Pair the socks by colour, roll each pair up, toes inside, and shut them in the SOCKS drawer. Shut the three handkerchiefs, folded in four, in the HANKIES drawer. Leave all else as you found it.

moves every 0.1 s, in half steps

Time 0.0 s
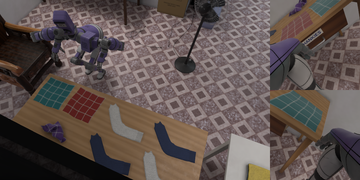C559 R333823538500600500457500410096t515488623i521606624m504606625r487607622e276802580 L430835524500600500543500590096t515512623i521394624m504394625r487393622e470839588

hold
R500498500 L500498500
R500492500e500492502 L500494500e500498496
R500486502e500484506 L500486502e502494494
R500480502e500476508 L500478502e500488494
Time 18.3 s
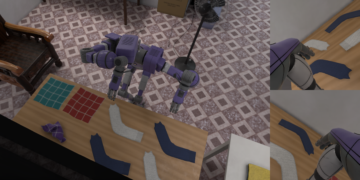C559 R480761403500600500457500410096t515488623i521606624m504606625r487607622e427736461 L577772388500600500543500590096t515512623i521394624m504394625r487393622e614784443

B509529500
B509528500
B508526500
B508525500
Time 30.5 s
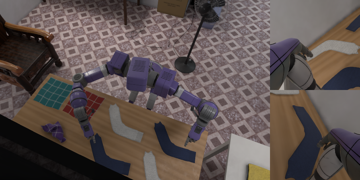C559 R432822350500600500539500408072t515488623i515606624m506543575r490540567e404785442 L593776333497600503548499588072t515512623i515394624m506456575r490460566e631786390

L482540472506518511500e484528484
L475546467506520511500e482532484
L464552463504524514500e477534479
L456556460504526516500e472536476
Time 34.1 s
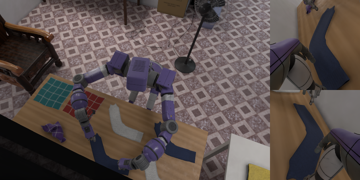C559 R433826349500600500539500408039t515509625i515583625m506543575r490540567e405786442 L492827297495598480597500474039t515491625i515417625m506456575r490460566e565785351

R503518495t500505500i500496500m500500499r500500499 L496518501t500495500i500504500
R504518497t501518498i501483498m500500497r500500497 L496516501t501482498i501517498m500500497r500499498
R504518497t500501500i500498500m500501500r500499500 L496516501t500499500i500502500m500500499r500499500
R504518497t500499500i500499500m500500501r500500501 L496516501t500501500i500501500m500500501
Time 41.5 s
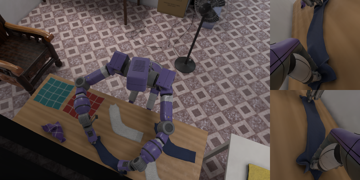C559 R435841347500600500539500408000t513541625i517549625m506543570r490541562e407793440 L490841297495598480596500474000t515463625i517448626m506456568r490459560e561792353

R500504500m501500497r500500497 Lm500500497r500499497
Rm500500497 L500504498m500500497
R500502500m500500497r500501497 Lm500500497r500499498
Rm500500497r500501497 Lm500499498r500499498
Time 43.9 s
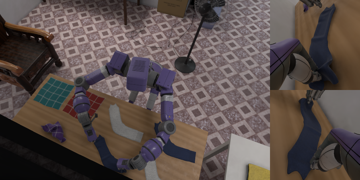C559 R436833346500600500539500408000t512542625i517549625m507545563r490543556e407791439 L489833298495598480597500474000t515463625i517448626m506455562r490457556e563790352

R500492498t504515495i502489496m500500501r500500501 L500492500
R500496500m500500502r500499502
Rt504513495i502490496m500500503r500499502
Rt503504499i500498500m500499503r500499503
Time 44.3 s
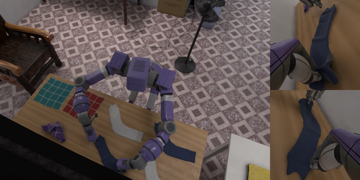C559 R436832346500600500539500408000t513542625i517550625m507545565r490542558e407790439 L489832298495598480597500474000t515463625i517448626m506455562r490457556e563789352

Rt502503499i500499500m500499505r500499504
Rt502505498i501497499r500499504
Rr500499502
Ri501495498
Rm500500499r500500499
hold
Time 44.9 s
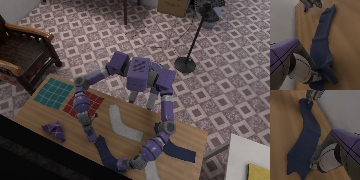C559 R436832346500600500539500408000t514541624i518551625m507544569r490541561e407790439 L489832298495598480597500474000t515463625i517448626m506455562r490457556e563789352

Ri500496499
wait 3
Ri501496499
hold
Rt501504498
Ri500497499
hold
hold
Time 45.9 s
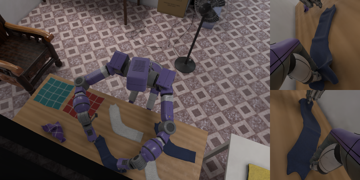C559 R436832346500600500539500408000t513540624i518550625m507544569r490541561e407790439 L489833298495598480597500474000t515463625i517448626m506455562r490457556e563789352

hold
Rt501505498i500499499
hold
Rt501504499i500501500m500500501
Rt501504499r500500501
Rm500500502
Rr500500502
hold
Rt501504498i500502500m500500501
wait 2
Rt501505499i500501500m500500499r500500499
Rm500500498
Rr500500498
Ri500502500
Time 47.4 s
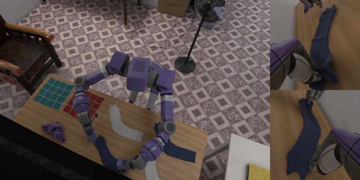C559 R436832346500600500539500408000t513539624i518549625m507543569r490541561e407790439 L489833298495598480597500474000t515463625i517448626m506455562r490457556e563789352

Rt501504498
Ri500502500r500500501
Ri501502500m500500501
Rt501501499i500506501
R504500499500498500500t501488501i500518503m500500503r500499502
R508502497500496500500t501476501i499530503m500500504r500499504
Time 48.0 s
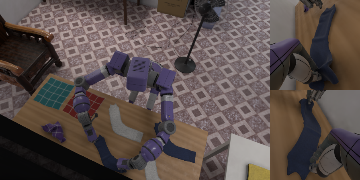C559 R437832346500600500540500408003t514532624i519557627m507543572r490540563e407790439 L489833298495598480597500474000t515463625i517448626m506455562r490457556e563789352

R510502497500496500500t500475500i497529500
R510502499500496500500t500485499i497520498
R512504498500494500500i498508497
R512506498500494500500t501499500i500502498
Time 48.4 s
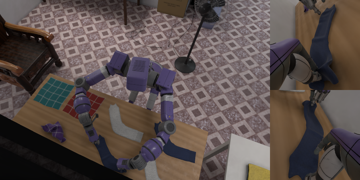C559 R439833345500600500543500410035t514513623i516581626m506543574r490540566e408791437 L489832298495598480597500474000t515463625i517448626m506455562r490457556e563789352

R512506498500494500500i500499499
R512506498500494500500t501501501
R510508497500496500500
R508510497t500501500
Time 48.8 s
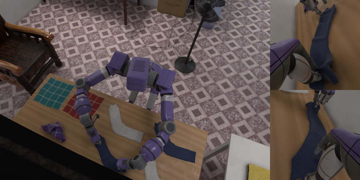C559 R441835344500600500546500411033t515513624i516580625m506543574r490540566e409792436 L489833298495598480597500474000t515463625i517448626m506455562r490457556e563789352

R508512499t500501500i499499500
R508514499t500501500
R508516499
R506516499t500501500
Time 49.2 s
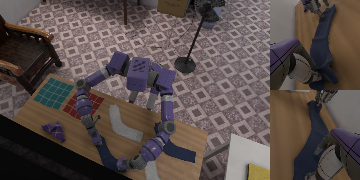C559 R443838344500600500546500411032t515514624i515579625m506543574r490540566e409793436 L489833298495598480597500474000t515463625i517448626m506455562r490457556e563789352

R506516499
R504512497
R502510498
R502506500
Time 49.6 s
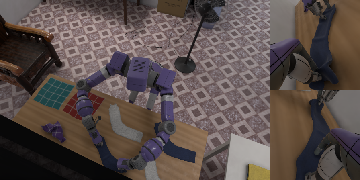C559 R444841344500600500546500411031t515515624i515579625m506543574r490540566e410794435 L489833298495598480597500474000t515463625i517448626m506455562r490457556e563789352

hold
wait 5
R500502500
hold
R500504500
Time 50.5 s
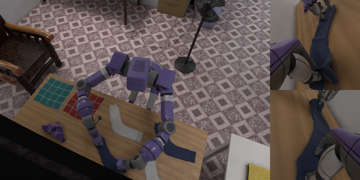C559 R444841344500600500546500411031t515515624i515579625m506543574r490540566e410795435 L489833298495598480597500474000t515463625i517448626m506455562r490457556e563789352

R500504500
R500504500
R500504500
R500504500
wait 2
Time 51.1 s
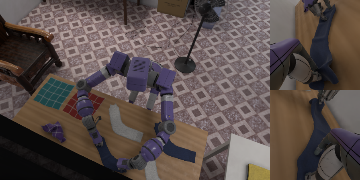C559 R444841344500600500546500411031t515515624i515579625m506543574r490540566e410795435 L489832298495598480597500474000t515463625i517448626m506455562r490457556e563789352

Ri501499500
R498506500
hold
hold
L498500500
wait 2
Rt500502500i500498500
R500504502t500505500i500495500
hold
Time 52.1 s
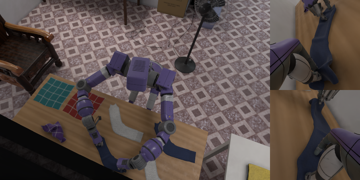C559 R444841344500600500546500411030t515516624i515578625m506543574r490540566e410795435 L489832298495598480597500474000t515463625i517448626m506455562r490457556e563789352

Ri500495500
Rt500504500i500495500
Rt500504500i500495500
Rt500504500i500495500
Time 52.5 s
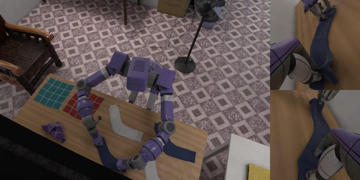C559 R444841344500600500546500411023t515520624i515573625m507543574r490540566e410795435 L489832298495598480597500474000t515463625i517448626m506455562r490457556e563789352

Rt500504500i500495500
Rt500504500i500495500
Rt500504500i500494500
Rt500504500i500494500
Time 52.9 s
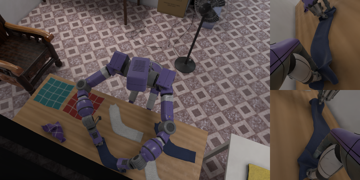C559 R444841344500600500546500411017t515524624i515568626m507543574r490540566e410795435 L489832298495598480597500474000t515463625i517448626m506455562r490457556e563789352

Rt500505500i500494500
Rt500505500i501493500
Rt500505500i501493500
R498504500t500505500i501493500
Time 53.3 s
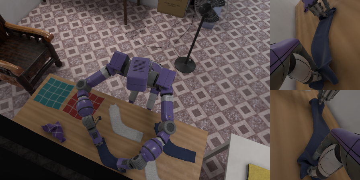C559 R444841344500600499546500411008t515529625i515561626m507543574r490540566e410795435 L489832298495598480597500474000t515463625i517448626m506455562r490457556e563789352

Rt500505500i501493500
Rt500505500i501492499
Rt500505500i501492499
Rt500505500i501492498
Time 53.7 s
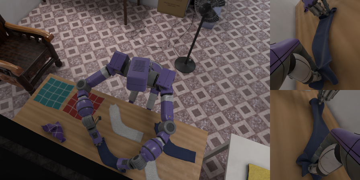C559 R444841344500600500546500411000t516534625i516554626m507543574r490540566e410795435 L489832298495598480597500474000t515463625i517448626m506455562r490457556e563789352

Rt500506499
Rt500507499i501494498
Rt500505499i501497499
Rt501515495i503486495m500500498r500500498
Rt502525490i505476489m500500497r500500497
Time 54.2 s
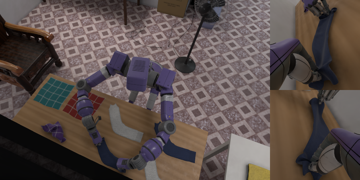C559 R444841344500600500546500411000t516537625i518552626m507543573r490540565e410795435 L489832298495598480597500474000t515463625i517448626m506455562r490457556e563789352

Rt503530486i505470484m500500497
Rm500500497r500500497
Ri506471485m500500497r500500497
R500504500m500500497
Rm500500497r500501497
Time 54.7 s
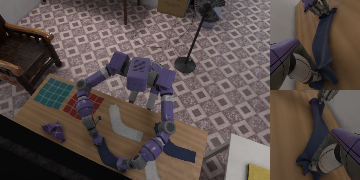C559 R444841344500600500546500411000t515538625i517551625m507544568r490540561e410795435 L489832298495598480597500474000t515463625i517448626m506455562r490457556e563789352

Rm500500497
Rm500500497r500501497
Rm500500497
Rm500501498r500501498
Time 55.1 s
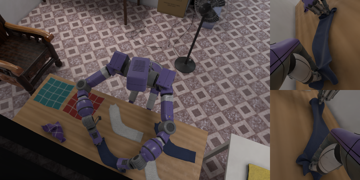C559 R444841344500600500546500411000t515538625i517551625m507544564r490541557e410795435 L489832298495598480597500474000t515463625i517448626m506455562r490457556e563789352

hold
Rm500501499r500501499
Rr500501499
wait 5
R500500500
R502492500
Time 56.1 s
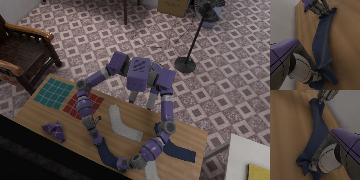C559 R444841344500600500546500411000t515538625i517551625m507545563r490543555e410795435 L489832298495598480597500474000t515463625i517448626m506455562r490457556e563789352

R502482498
R503474495
R503472495
R504474497
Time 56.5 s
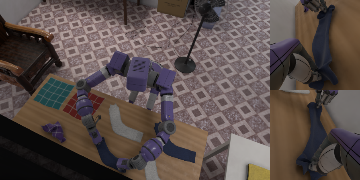C559 R444836343500600500546500411000t515538625i517551625m507545563r490543555e410793434 L489832298495598480597500474000t515463625i517448626m506455562r490457556e563789352

R504478497
R504484497
R502492498
R500496500
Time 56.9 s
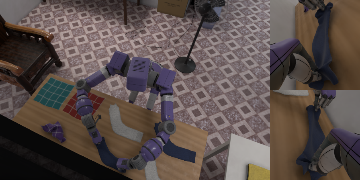C559 R445833343500600500546500411000t515538625i517551625m507545563r490543555e410792433 L489832298495598480597500474000t515463625i517448626m506455562r490457556e563789352

hold
hold
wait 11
R500484500 L500484502
R501464504 L503464506
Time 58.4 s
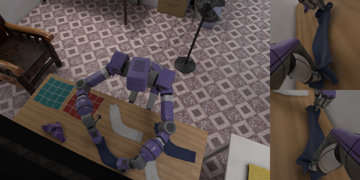C559 R445832343500600500546500411000t515538625i517551625m507545563r490543555e410791433 L489831298495598480597500474000t515463625i517448626m506455562r490457556e563789352

R503442508 L503442510
R504430512 L506430513
R507428517 L509430519
R509434523e489466508 L510436525e526470496
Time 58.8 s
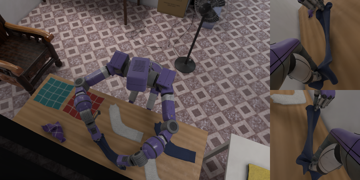C559 R446817345500600500546500411000t515538625i517551625m507545563r490543555e408786434 L490817301495598480597500474000t515463625i517448626m506455562r490457556e567784351

R510456529 L510456531504500499500
R513470533 L513470534506502499500
R516480538 L516478540508502499500
R519482546500502500500 L518482544508500497500
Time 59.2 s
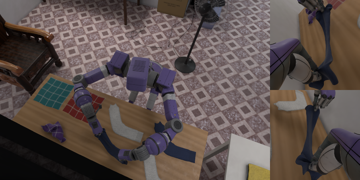C559 R449810353500600500546500411000t515538625i517551625m507545563r490543555e406782438 L493809309495598483596500473000t515463625i517448626m506455562r490457556e573781351

R520484554 L522484551508502497500
R523484561 L524484557510502499500
R528486567502502498500 L525486563510502499500
R530488570e486486542 L528488569508502497500e548496511
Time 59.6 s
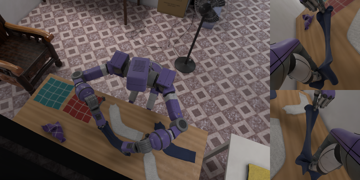C559 R454806366500600499544499410000t515538625i517551625m507545563r490543555e402781446 L498806322497599489596500472000t515463625i517448626m506455562r490457556e582781353

R531490578502502500500 L533492572508502497500
R535492586 L535492578510502499500
R537494592 L537494586510502499500
R538494596 L537494590508502497500
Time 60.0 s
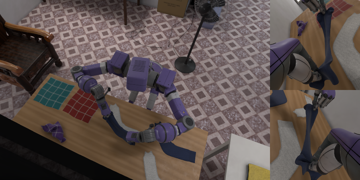C559 R461804384500600499543499410000t515538625i517551625m507545563r490543555e400778457 L506804339498600494596500471000t515463625i517448626m506455562r490457556e593781356

R532496584502502500500 L537496588508500497500e552492523
R519498546 L533496578508500499500
L521498546
hold
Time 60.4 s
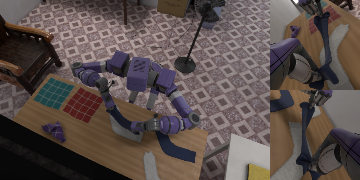C559 R466803396500600500543500409000t515538625i517551625m507545563r490543555e399777463 L513803355499600498596500471000t515463625i517448626m506455562r490457556e603780361

hold
hold
hold
R500500500
